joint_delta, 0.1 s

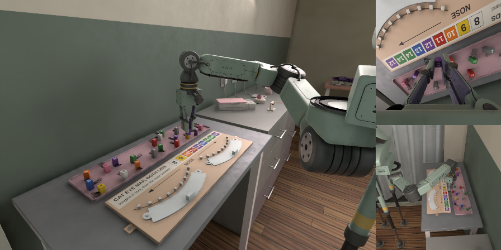R joints 64 104 -77 106 -73 98 -112, 686 -74 84, 1 0 -100, 40 91 0, 15. Torso joints 555. Base. Camera 243 509 391, 56 -74 -38, -79 -61 1

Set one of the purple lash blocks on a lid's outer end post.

R597497513539511505555494 B500500500
